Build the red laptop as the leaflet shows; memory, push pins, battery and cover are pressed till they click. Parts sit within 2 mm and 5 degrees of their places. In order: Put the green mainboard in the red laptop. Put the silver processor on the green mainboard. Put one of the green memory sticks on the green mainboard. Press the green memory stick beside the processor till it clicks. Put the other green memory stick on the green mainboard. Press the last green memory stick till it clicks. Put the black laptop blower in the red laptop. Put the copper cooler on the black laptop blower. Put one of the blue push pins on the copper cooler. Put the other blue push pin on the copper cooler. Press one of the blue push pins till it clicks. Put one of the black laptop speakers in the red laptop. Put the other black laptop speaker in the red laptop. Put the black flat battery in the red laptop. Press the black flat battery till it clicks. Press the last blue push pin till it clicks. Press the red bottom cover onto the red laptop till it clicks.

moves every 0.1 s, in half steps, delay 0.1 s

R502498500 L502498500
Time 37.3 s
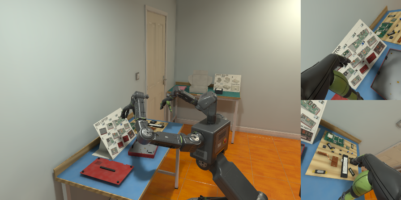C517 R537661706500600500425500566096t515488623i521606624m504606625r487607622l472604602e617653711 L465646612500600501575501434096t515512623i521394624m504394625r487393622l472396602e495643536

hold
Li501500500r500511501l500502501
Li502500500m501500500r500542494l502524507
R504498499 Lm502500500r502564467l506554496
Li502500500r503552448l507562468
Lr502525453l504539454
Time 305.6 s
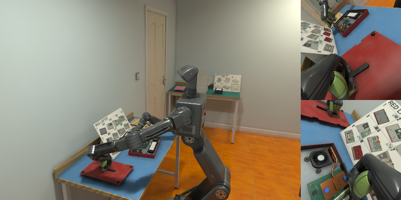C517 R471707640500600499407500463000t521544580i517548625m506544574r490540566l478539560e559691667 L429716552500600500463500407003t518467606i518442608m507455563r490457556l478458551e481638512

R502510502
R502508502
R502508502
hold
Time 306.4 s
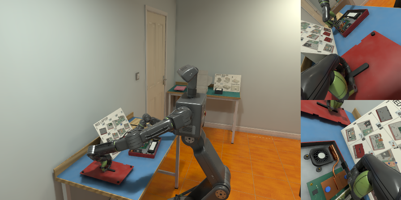C517 R471709640500600500407500463000t521544580i517547624m506544574r490540566l478539560e560691666 L429716552500600500463500407003t518467606i518442608m507455563r490457556l478458551e481638512

R507516503
R509520505
R511526504
R513532504
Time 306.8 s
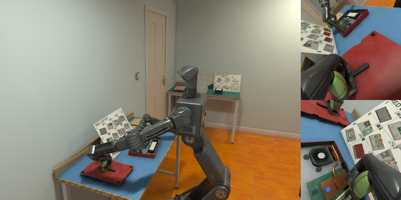C517 R471710640498600499407498463000t521544580i518546624m506544574r490540566l478539560e561691666 L429716552500600500463500407003t518467606i518442608m507455563r490457556l478458551e481638513

R513536506i499504501
hold
hold
Ri499503501
hold
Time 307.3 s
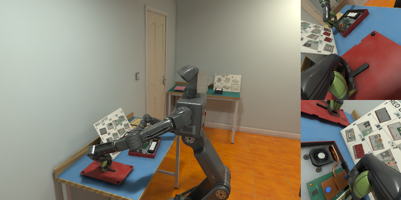C517 R471710640497600499407497463000t521544580i518545623m506544574r490540566l478539560e561692666 L429716552500600500463500407003t518467606i518442608m507455563r490457556l478458551e481638513

Ri499504501
hold
R513532506
R511522504i498508502
R507510503
R502496502501500496500i499505502
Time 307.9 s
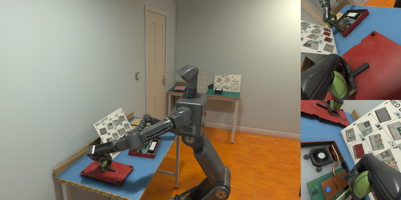C517 R471710640499600499407498463000t521544580i517546624m506544574r490540566l478539560e561691666 L429716552500600500463500407003t518467606i518442608m507455563r490457556l478458551e481638513

R500482498i499506502
R499466496i499507502
R499460494i500501500
R500472498i501497499
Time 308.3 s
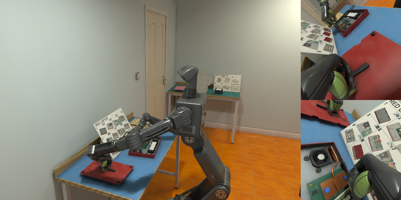C517 R471705640500600500407500463000t521544580i517552626m506544574r490540566l478539560e558690666 L429716552500600500463500407003t518467606i518442608m507455563r490457556l478458551e481638512

Ri500496499
Ri500501500
Ri500501500
R504498501 Lt500494497i502508496
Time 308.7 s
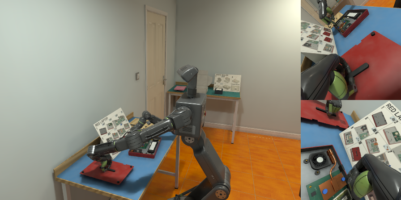C517 R471703640500600500407500463000t521544580i517548624m506544574r490540566l478539560e557690666 L429716552500600500463500407003t518467606i518442608m507455563r490457556l478458551e481638512

R518494513i500499500 Lt500498499i501503499
R535488529500502500500i500498499 Lt500501500i500499500
R546484540498504500500i500499500 Lt500504500i499497500
R551484541500504500500i500501500 Lt500506500i499495500
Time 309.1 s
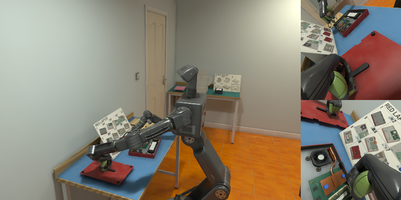C517 R475702643500600500407500464000t521544580i517546624m506544574r490540566l478539560e562691669 L429716552500600500463500407004t518467606i519441608m507455563r490457556l478458551e481638512

R551486545500504500500i500501500 L502488502t499509502i498490500m500501505r500502504l501502502
R551488545500504500500 L502476502t499504500i498490500m500501506r500501503l500501503
R551498543500506500500i500502501 L502462502i499494500m500500506r500502507l501502506
R553510543i500502501 L502454502i500499500m500500506r500500504l500501504
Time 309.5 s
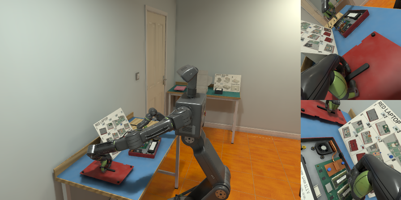C517 R486699653499600500406499467000t521544580i518545624m506544574r490540566l478539560e571692674 L429713552500600500463500407016t517475607i517431608m507456567r490458559l478459553e481636510

R551520541500504498500e555508506 L502450500t500499500i500502500m500500505r500501503
R546526540500504498500e552512484 L502454502m500501504r500500502l500500502
R537526533502504500500e546510481 L502470502
R530520524 Lm500500501r500500502
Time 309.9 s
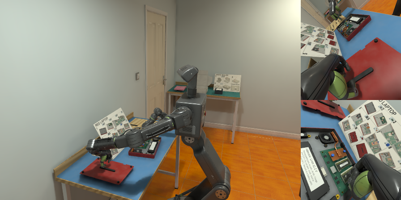C517 R496704661500600499405500470000t521544580i518548624m506544574r490540566l478539560e583694673 L429704552500600500463500407014t517474606i517432608m507457573r490459563l478461557e482632508

R519510515500502500500 Lr500500502l500500501
hold
R502500502 Lr500501501l500500501
Lr500501501
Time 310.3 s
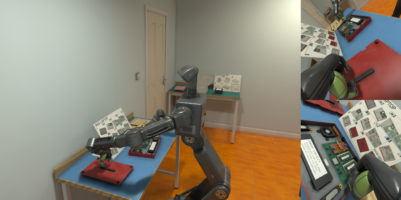C517 R499706664500600500404500471000t521544580i518548625m506544574r490540566l478539560e586695673 L429704552500600500463500407014t517473607i517432608m507456574r490459565l478461559e482632508

hold
R502498500
L504496501
hold
L502496502
hold
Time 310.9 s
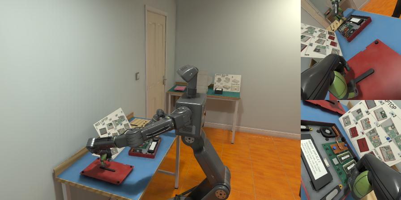C517 R499706663500600500404500471000t521544580i518548625m506544574r490540566l478539560e586695673 L429704552500600500463500407014t517474607i517432608m507456574r490460566l478460559e482632507

hold
Lt504498501i500497502m500500501
Lt525486503i499479509m499501515r500500505l501500501
Lt543467495i502452506m497472546r498491535l500500517
Lt545450482i508435491m497419545r494448554l492478541
Lt524443469i507450484m499398516r492404531l481437537
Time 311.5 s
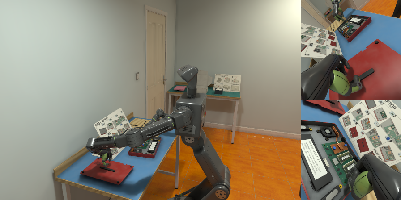C517 R499706663500600500404500471000t521544580i518548625m506544574r490540566l478539560e586695673 L429704552500600500463500407016t550454608i517399617m505448607r490459587l479462569e482632508

Lt497450468i508475487m501421487r494405497l480421510
Lt488469479i504491492r498442477l488441489
Lt491487491i501500501m500492494l497476487
Lt497505504i494521517m499520512r500504503l501496497
